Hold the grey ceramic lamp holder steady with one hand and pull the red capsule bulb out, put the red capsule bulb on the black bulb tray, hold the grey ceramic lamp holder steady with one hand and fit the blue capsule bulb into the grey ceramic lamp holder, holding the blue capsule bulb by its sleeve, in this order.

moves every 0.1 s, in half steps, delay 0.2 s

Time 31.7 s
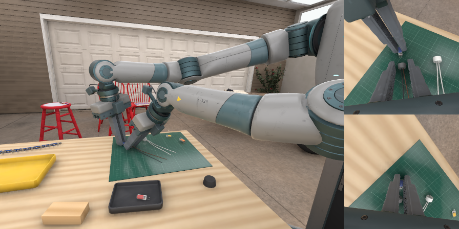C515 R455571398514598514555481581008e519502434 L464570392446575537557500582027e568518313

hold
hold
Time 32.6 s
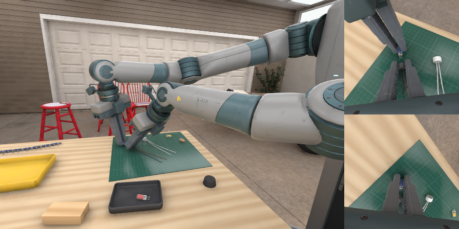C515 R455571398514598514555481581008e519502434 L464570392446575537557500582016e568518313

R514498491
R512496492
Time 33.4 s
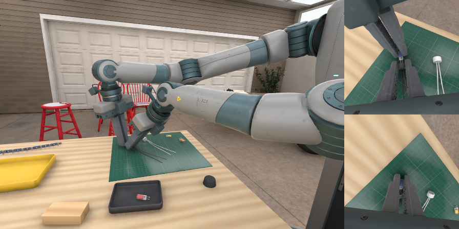C515 R458571396514598511556483581008e519504436 L464570392446575537557500582016e568518313

hold
R507496495
hold
R507498495
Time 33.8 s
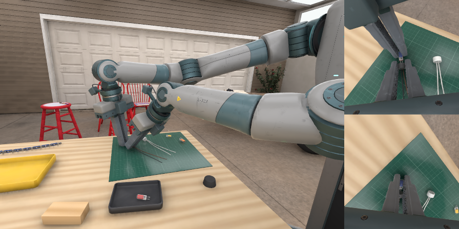C515 R458571396514598511556483581008e519504436 L464570392446575537557500582016e568518313

R507498495
hold
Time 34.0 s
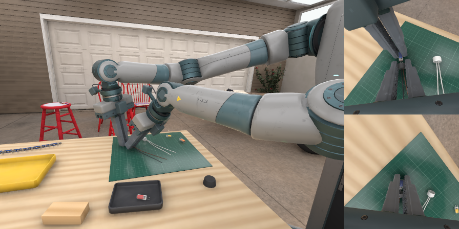C515 R458571396514598511556483581008e520504437 L464570392446576537557500582016e568518313

R507498497
hold
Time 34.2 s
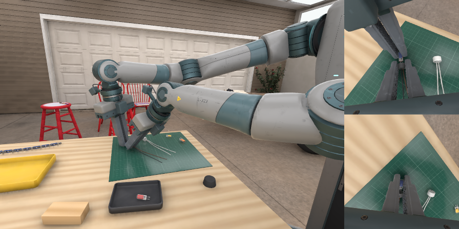C515 R458571396514598511556483581008e520504437 L464570391446576537557500582016e568518313

hold
hold
R507498497
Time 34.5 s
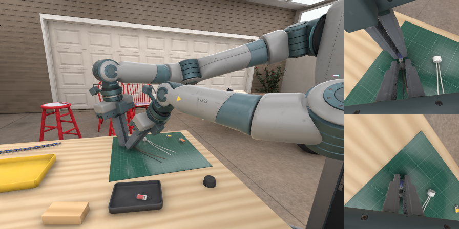C515 R458571396514598511556483581008e520504437 L465570391446576537557500582016e568518313

R509498496
R511498494
R514498493
R514498491
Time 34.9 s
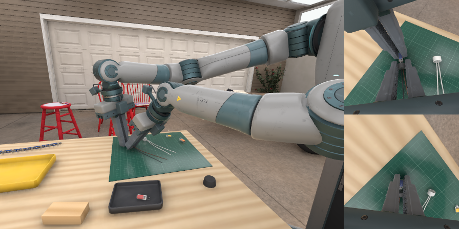C515 R459571395514598511556483581008e520504437 L465570391446576537557500582016e568518313

R514498491
R514498491
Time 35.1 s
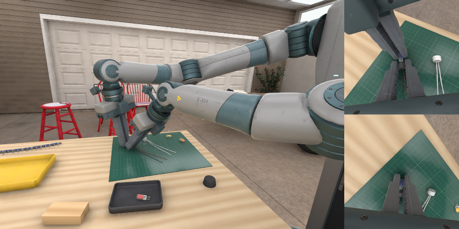C515 R459571395513598511556483581008e520505437 L465570391446576537557500582016e568518313

R516498491
R517498489 L500498502
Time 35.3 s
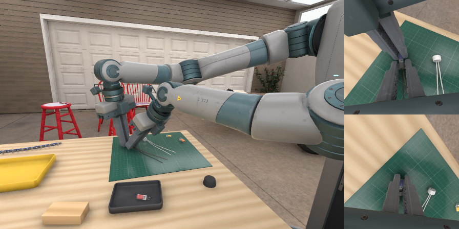C515 R459571395513598512556483581008e520505437 L465570391446576537557500582016e568518313

R514498491
hold
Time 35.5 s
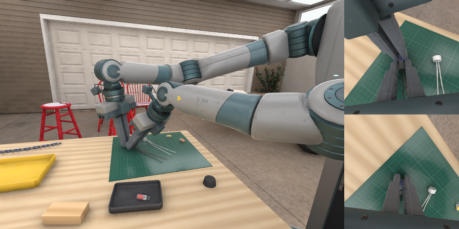C515 R460571394513598512556483581008e520505438 L465570391446576537557500582016e568518313

hold
R512498492
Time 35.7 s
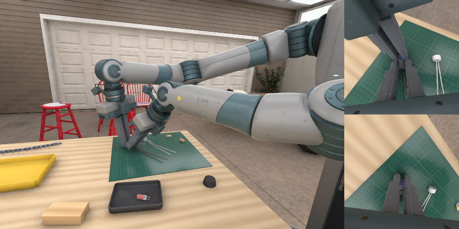C515 R460571394513598512556483581008e520505438 L465570391446576537557500582016e568518312

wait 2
R507498497
R502498500
R497498504
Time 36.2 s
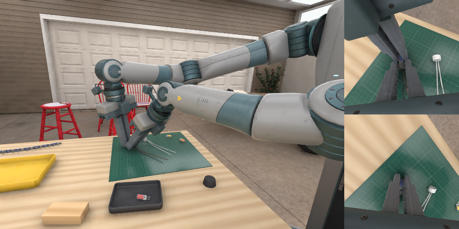C515 R460571394513598512556483581008e520505438 L465570391446576537557500582016e568518312

R495498503
hold
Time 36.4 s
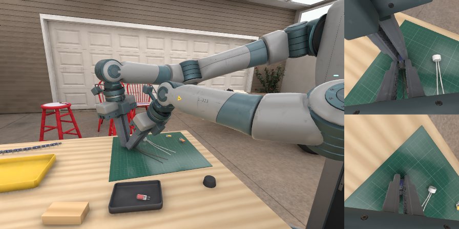C515 R460571394513598511556483581008e520505438 L465570391446576537557500582016e568518312

R500496502
hold
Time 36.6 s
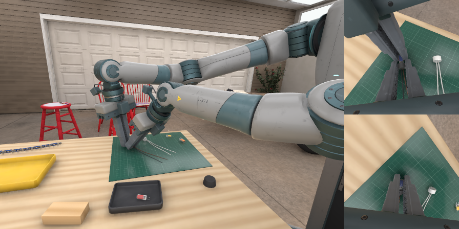C515 R460571395514598511556483581008e520505437 L465570391446576537557500582016e568518313

hold
R502496498
R504496499500500502516 L504498499500500500514
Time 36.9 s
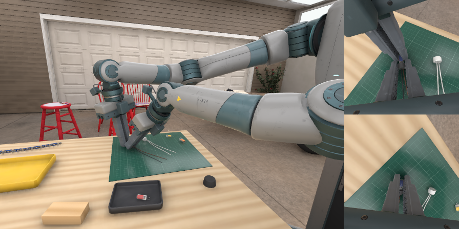C515 R460571395515598511556483581008e520505437 L464570392446575537557501582016e568518313

hold
hold
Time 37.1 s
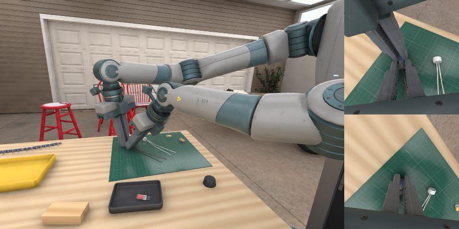C515 R460571395514598511556483581008e520505437 L464570392446575537557501582016e568518313

hold
R502496498 L505494497
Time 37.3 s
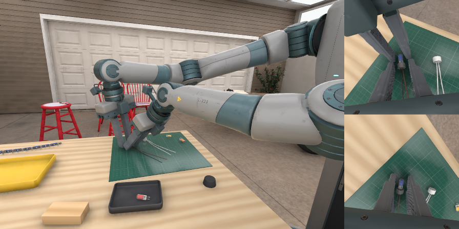C515 R460571395514598511556483581024e520505437 L464570392446575537557501582030e568518313

R501484496 L512486492
R501466494500500500506 L519472486500500500506
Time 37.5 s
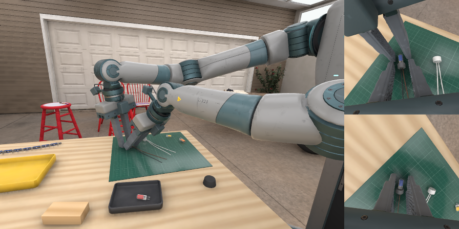C515 R460571395514598511556483581024e520505438 L464570392446575537557501582030e568518313

R504438491 L534452476
R506416489500500500510e487458495 L545436469500500500510e499494434
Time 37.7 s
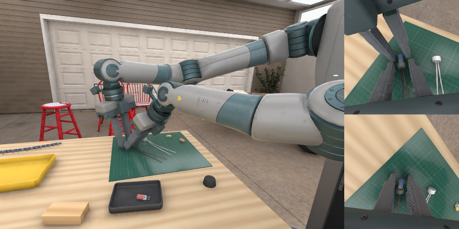C515 R459570395514598511556483581028e520505437 L465570391446575537557501582030e568518312

R511398486e483440503 L557424463e500490424
R517396485502500500505e484428509 L560420459500500500504
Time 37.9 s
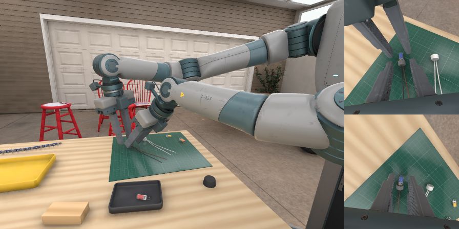C515 R460566394514598511556483581040e519503437 L468566389446575537557501582046e568519309

R519410486e484430507 L552430466
R519430490500500498500e489438506 L540446474
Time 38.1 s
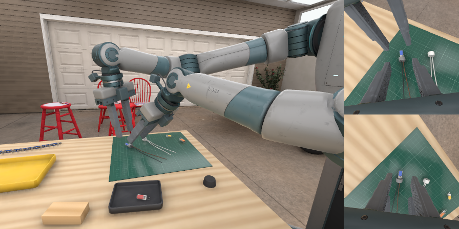C515 R460557393514598511556483581045e518499438 L472560386445575537556501583050e568518302

R511458494 L526468485
hold
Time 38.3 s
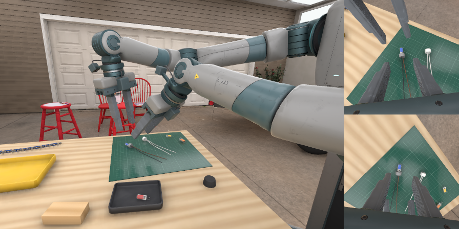C515 R462550392513598512556483581045e517493440 L476554384445575537556501583050e568517296

L507492497
R504496499
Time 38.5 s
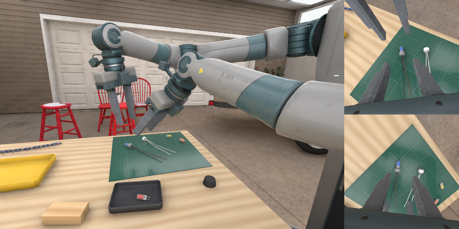C515 R462547391514598511556483581045e516489441 L478552382445575537556501583050e568517294

hold
hold
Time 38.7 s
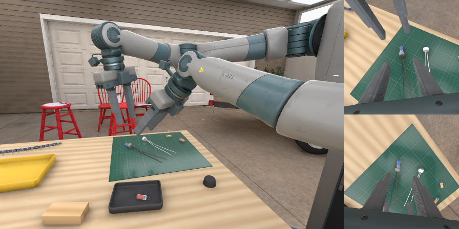C515 R462547391514598511556483581045e516488441 L478552382445575537556501583050e568516293

hold
hold
